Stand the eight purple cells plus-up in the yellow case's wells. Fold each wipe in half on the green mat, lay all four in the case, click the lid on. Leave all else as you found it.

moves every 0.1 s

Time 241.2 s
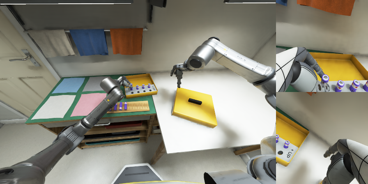C546 R562598371500600500494500600073t509490633i517612634m507547580r489544571e634561296 L485621384564573525535502406006t516466634i517435635m507451570r489454562e413628286 E496545

L499504499
L499506499
L500507499
L500508499
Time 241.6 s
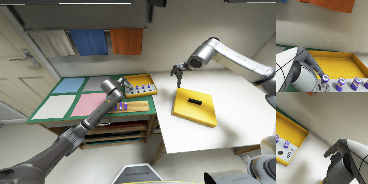C546 R562598371500600500494500600073t509490633i517612634m507547580r489544571e634561296 L485624384564573525534502406006t516466634i517435635m507451570r489454562e413629284 E496545

L499508499
L499507499
L499504499
hold
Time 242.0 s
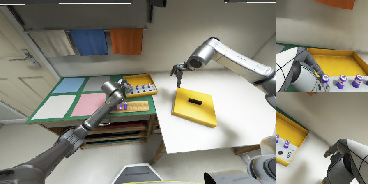C546 R562598371500600500494500600073t509490633i517612634m507547580r489544571e634561296 L485627384564573525535502406006t516466634i517435635m507451570r489454562e413630283 E496545

hold
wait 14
Lt501494498i501504499
Lt500498500i500502500
Lt500501500i499500500
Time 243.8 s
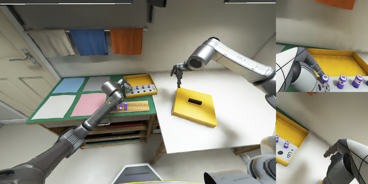C546 R562598371500600500494500600073t509490633i517612634m507547580r489544571e634561296 L485627384564573525535502406006t516465634i517434636m507451570r489454562e413630283 E496545

Li500500499
Lt500501500
Lt500501500i500499500
Lt500502500i500497500
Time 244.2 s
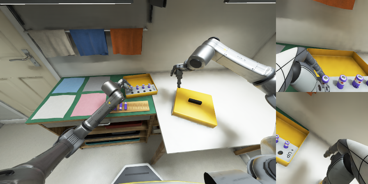C546 R562598371500600500494500600073t509490633i517612634m507547580r489544571e634561296 L485627384564573525535502406009t516467634i517434635m507451570r489454562e413630283 E496545

hold
Lt500501500
hold
Li499499500m500500502r500501504
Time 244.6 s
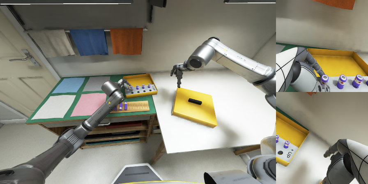C546 R562598371500600500494500600073t509490633i517612634m507547580r489544571e634561296 L485627384564573525535502406011t515469634i517431635m507451570r489454562e413630283 E496545

Lm500501507r500501506
Lm500500505r500502507
Lm499499504r500501505
Lm499500502
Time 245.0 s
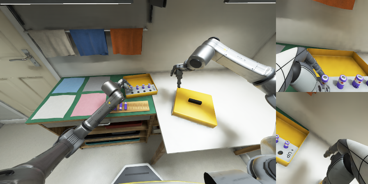C546 R562598371500600500494500600073t509490633i517612634m507547580r489544571e634561296 L485627384564573525535502406012t515469634i516430635m507452576r489457570e413630283 E496545

Lm500500502r500500502
Lm500500502
Lm500500502
L499498499m500500502
L498494499
L497488498m500501502e495493507
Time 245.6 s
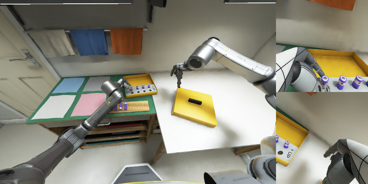C546 R562598371500600500494500600073t509490633i517612634m507547580r489544571e634561296 L485625384564573525535502406012t515469634i516430635m507452579r489457571e413630283 E496545

L497482498500501500500
L496479497500503500500
L496482495500508501500
L496487492501514502500
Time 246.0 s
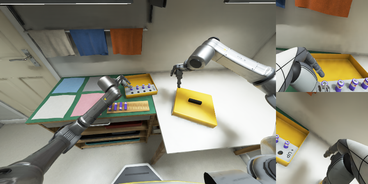C546 R562598371500600500494500600073t509490633i517612634m507547580r489544571e634561296 L484619382565573520527503404011t515469634i516430635m507453580r489457571e409626286 E496545

L496492491501518502500
L497493491501519502500
L497495492501519502500
L497496492501519502500
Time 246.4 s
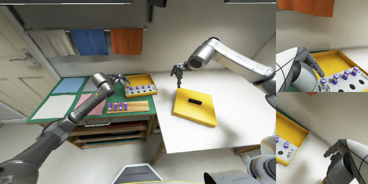C546 R562598371500600500494500600073t509490633i517612634m507547580r489544571e635561296 L483617378565576504501505400011t515469634i516430635m507453580r489457571e399619288 E496545

L497495492501519501500
L498495491501518501500
L498495491501518502500
L498495491500518502500
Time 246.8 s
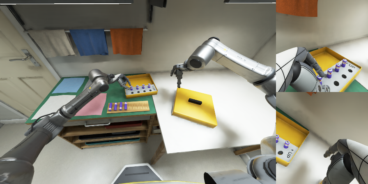C546 R562598371500600500494500600073t509490633i517612634m507547580r489544571e635561296 L483615374562577489475506403011t515469634i516430635m507453580r489457571e391610291 E496545

L498495492500519502500
L498496491501519502500
L497498490501519502500
L497501489501519502500
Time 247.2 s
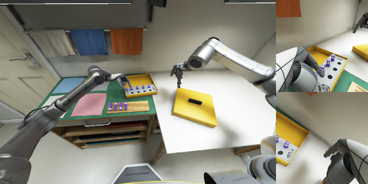C546 R562598371500600500494500600073t509490633i517612634m507547580r489544571e635561296 L482614370555579474450506414011t515469634i516430635m507453580r489457571e387602295 E496545

L497504489501518502500
L498505488501518502500
L498506488500518502500
L498506488500519502500
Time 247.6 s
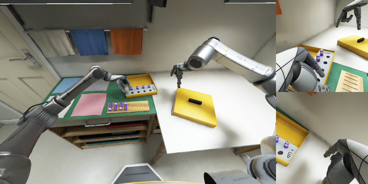C546 R562598371500600500494500600073t509490633i517612634m507547580r489544571e635561296 L481617365544581462429505429011t515469634i516430635m507453580r489457571e387598298 E496545

L497505488501519502500
L497505487501519502500
L498505487501518502500
L498506487501518502500
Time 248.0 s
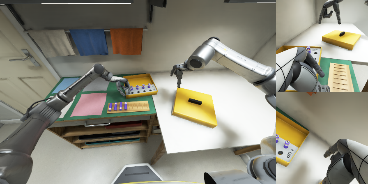C546 R562598371500600500494500600073t509490633i517612634m507547580r489544571e635561296 L479620360531583453413504451011t515469634i516430635m507453580r489457571e390596302 E496545

L498506487501518502500
L498506487501519502500
L498506487501519503500
L498508487500518503500
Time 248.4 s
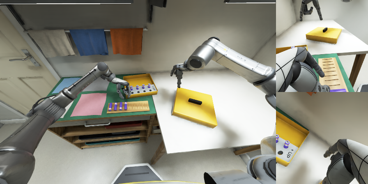C546 R562598371500600500494500600073t509490633i517612634m507547580r489544571e635561296 L478623354515584448403502475011t515469634i516430635m507453580r489457571e395594305 E496545

L499515490500516502500
L500524493501514502500
L500524496501509501500
L500517497500504501500
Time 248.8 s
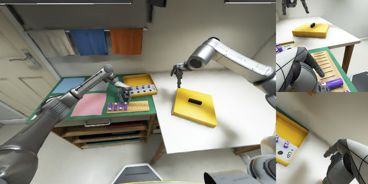C546 R562598370500600500494500600073t509490633i517612634m507547580r489544571e635561296 L478632352504585447400500492011t515469634i516430635m507453580r489457571e400596308 E496545

L499511498
L499508498501501500500
L499507498
L500507498500500500500
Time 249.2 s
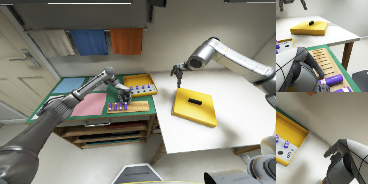C546 R562598371500600500494500600073t509490633i517612634m507547580r489544571e635561296 L478636351504585447400500493011t515469634i516430635m507453580r489457571e401597307 E496545

hold
L499501499
Lt500499500
hold
L499500500
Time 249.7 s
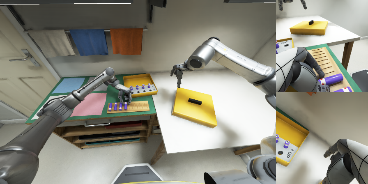C546 R562598371500600500494500600073t509490633i517612634m507547580r489544571e635561296 L478636351503585447400500493010t515468634i516430635m507453580r489457571e401598307 E496545

hold
hold
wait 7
Lt500500499
hold
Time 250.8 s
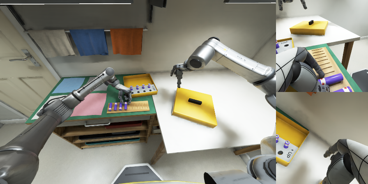C546 R562598371500600500494500600073t509490633i517612634m507547580r489544571e635561296 L478637352503585447400500493010t516468634i516430635m507453580r489457571e401598307 E496545

Lt500497500i500502500
Li500504500
Lt500497500i500504500
Lt501496500i501505500
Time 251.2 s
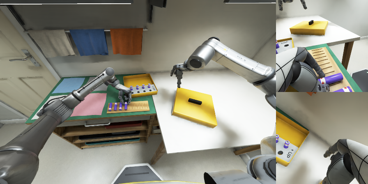C546 R562598371500600500494500600073t509490633i517612634m507547580r489544571e635561296 L478637352503585448400500493006t516466634i517433635m507453580r489457571e401598307 E496545

Lt500501500i501505500
Lt500498499i500502499
Lt501492498i501507498m500500498r500500498
Lt501486496i501510496m500500496r500500497
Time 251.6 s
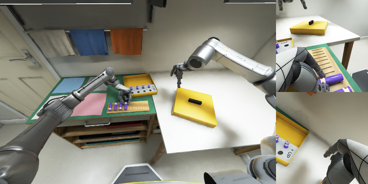C546 R562598371500600500494500600073t509490633i517612634m507547580r489544571e635561296 L478637352503585448400500493005t516465634i517435635m507453579r489457570e401598307 E496545

Lt501485496i502512496r500500497
Lt501486496i502513496m500500497r500500497
Lt501486496m500500497r500500497
Lt501486496m500500497r500500497
Lt501486496m500500497r500499497
Lt501486496m500500497r500499497
Lt501486496m500500497r500499497
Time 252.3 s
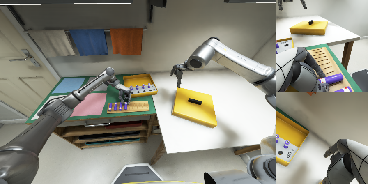C546 R562598371500600500494500600073t509490633i517612634m507547580r489544571e634561296 L478637352503585447400500493004t516465634i517436635m507453573r489455565e401598307 E496545

Lt501486496m500500497r500499497
Lt501486496m500500497r500499497
Lt501486496m500499497
Lt501486496r500499498
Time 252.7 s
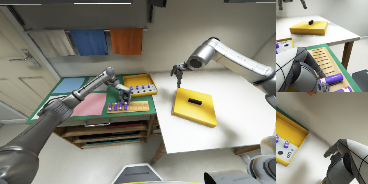C546 R562598371500600500494500600073t509490633i517612634m507547580r489544571e634561296 L478637352503585447400500493004t516465634i517436635m507452569r488454561e401598307 E496545

L498494499t501486496
L499488499t501486496
L501480500504501499500t501488496i502511496
L504475500508502498500t501493498i501507498
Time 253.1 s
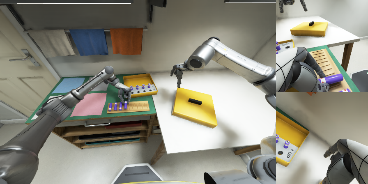C546 R562598370500600500494500600073t509490633i517612634m507547580r489544571e635561296 L478632352503586449400500494004t516464634i517436635m507452568r488453560e401596307 E496545

L506474501512504497500t501494498i501505498m500500501r500501501e495490503
L508477501515505496500e494491502
L508479502517505495500m500500502r500501502
L508480502518505495500
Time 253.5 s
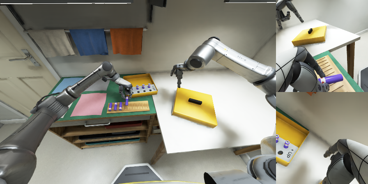C546 R562598370500600500494500600073t509490633i517612634m507547580r489544571e635561296 L481623353505594467400506500005t516465634i517435635m507452569r489454561e397593308 E496545

L508480502518506495500
L509481502517506496500
L512485504517505496500
L515490506518505495500
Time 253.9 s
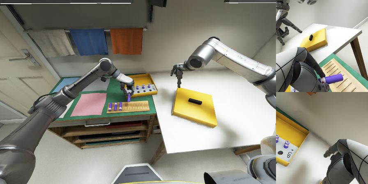C546 R562598371500600500494500600073t509490633i517612634m507547580r489544571e635561296 L486616356509599492401510511005t516464634i517434635m507452570r489454562e396592308 E496545

L517494507518506495500
L517495508518506496500
L518495508517505496500
L518496508517505495500t501495499i501507498
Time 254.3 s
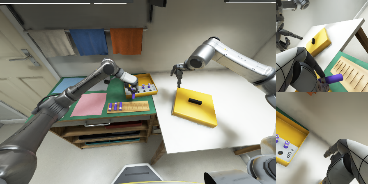C546 R562598371500600500494500600073t509490633i517612634m507547580r489544571e635561296 L493614361516598516403512522005t516464634i517434635m507452570r489454562e399594308 E496545

L518496508518506495500t501493499i501508498
L518496508519506495500t501491498i501509497m500500499r500500499
L518496508518505495500t501492498i501507498
L517497508518505495500t501491497i501509497r500499499
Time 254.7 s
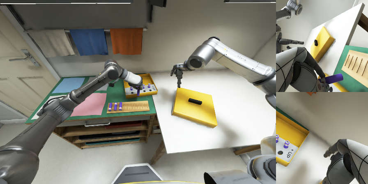C546 R562598371500600500494500600073t509490633i517612634m507547580r489544571e635561296 L502612366524589538406512532005t516465634i517435635m507452569r489454561e402598307 E496545

L517497508518505496500t501490497i501510497m500500499
L518497508518506496500t502488497i502512497
L518497509518506495500t501490497i501510497r500500499
L517497509518505495500t501489496i502512496
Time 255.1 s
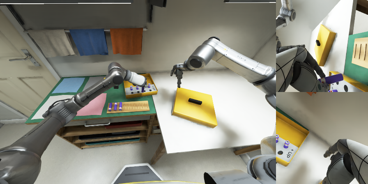C546 R562598371500600500494500600073t509490633i517612634m507547580r489544571e634561296 L510611371533575557410508543005t516464634i517435635m507452568r489453561e405602307 E496545

L521501511518505495500t501487496i502513495
L524505513517505496500t501486496
L526510514515504496500t502486496
L523513513512503497500t502486496
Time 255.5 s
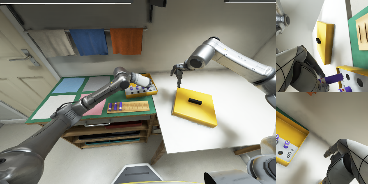C546 R562598371500600500494500600073t509490633i517612634m507547580r489544571e634561296 L520612377542558570413502550004t516464634i517436635m507452568r489454560e412606306 E496545

L515513509507502498500t501486496i502513496
L507511503503501499500
L501511500t501489497i502511497
L499510499t501494498i501507498
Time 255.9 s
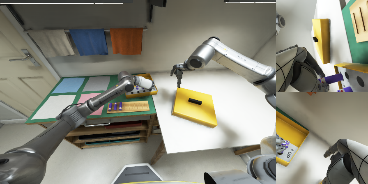C546 R562598371500600500494500600073t509490633i517612634m507547580r489544571e634561296 L525617380544553572415500552004t516464634i517435635m507452568r489454560e415609306 E496545

L499506499t501495499i501506498r500500501
Lm500500501
Lr500501502
Lm500500502
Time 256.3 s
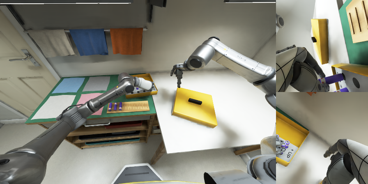C546 R562598371500600500494500600073t509490633i517612634m507547580r489544571e634561296 L525619380544553572414500552005t516465634i517435635m507452569r489454562e415610305 E496545

hold
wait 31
Lt502493498i500505499
hold
hold
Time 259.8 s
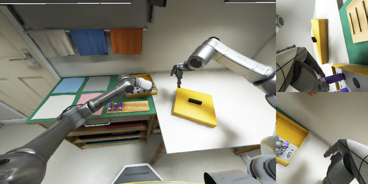C546 R562598371500600500494500600073t509490633i517612634m507547580r489544571e634561296 L525619380544553572414500552005t516464634i517434636m507452570r489455562e415609305 E496545

hold
L499501499
L498503500t501495499i501507498
hold
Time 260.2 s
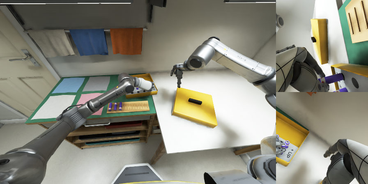C546 R562598371500600500494500600073t509490633i517612634m507547580r489544571e634561296 L524620380544553572414500552005t516464634i517434636m507452570r489455562e415610305 E496545

hold
hold
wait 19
L499500499
L499501499
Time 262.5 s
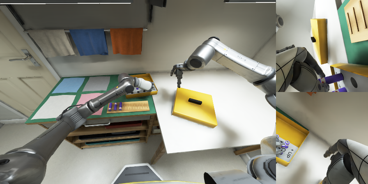C546 R562598371500600500494500600073t509490633i517612634m507547580r489544571e634561296 L524620380544553572414500552005t516464634i517434636m507452570r489455562e415610305 E496545

L499502499
L499503499
L499505499
L499506498
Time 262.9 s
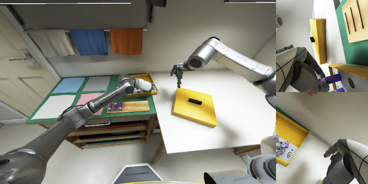C546 R562598371500600500494500600073t509490633i517612634m507547580r489544571e634561296 L524622380544553572414500552005t516464634i517434636m507452570r489455562e415610304 E496545

L499507498
L499507499
L500507499
L500506499
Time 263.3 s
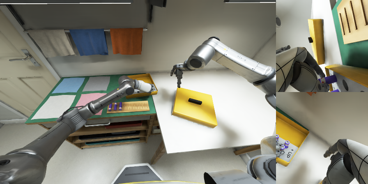C546 R562598371500600500494500600073t509490633i517612634m507547580r489544571e634561296 L524626380544553572414500552005t516464634i517434636m507452570r489455562e416612303 E496545

L499504499
hold
hold
hold
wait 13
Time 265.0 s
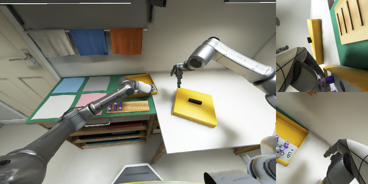C546 R562598371500600500494500600073t509490633i517612634m507547580r489544571e634561296 L524627380544553572414500552005t516464634i517434636m507452570r489455562e416612303 E496545

Lt501497499i501503499
Lt500501500i500501500
Li500499500
hold
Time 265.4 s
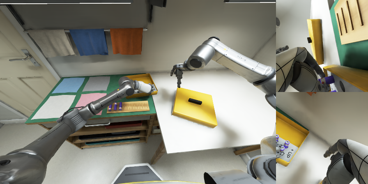C546 R562598371500600500494500600073t509490633i517612634m507547580r489544571e634561296 L524627380544553572414500552007t516466634i517433636m507452570r489455562e416612303 E496545

Lt500501500i500499500
Li500499500
Lt499503500i499497500
Lt500502500m500500501r500501501
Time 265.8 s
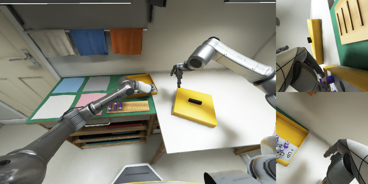C546 R562598371500600500494500600073t509490633i517612634m507547580r489544571e634561296 L524627380544553572414500552010t516468634i516431636m507452570r489455562e416612303 E496545

hold
Lm500500502r500501505
Lm499500502r501501506
Lm499502505r501501506
Lm500502505r500500504
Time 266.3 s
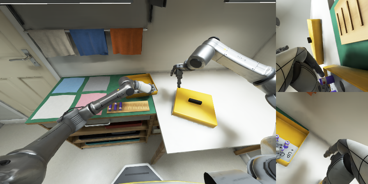C546 R562598371500600500494500600073t509490633i517612634m507547580r489544571e634561296 L524627380544553572414500552011t515468634i516430636m507453574r489457569e416612303 E496545

Lm500501504
hold
Lm500500502r500500501
Lm500500502
hold
L499496498m500499502e503501500
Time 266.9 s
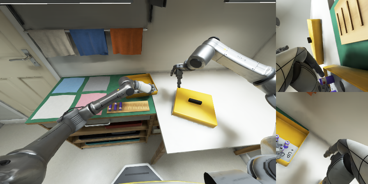C546 R562598371500600500494500600073t509490633i517612634m507547580r489544571e634561296 L524627380544553572414500552010t515468634i516429636m507454579r489456571e416612303 E496545

L498490497
L497485496
L496481495
L490481491500497500500
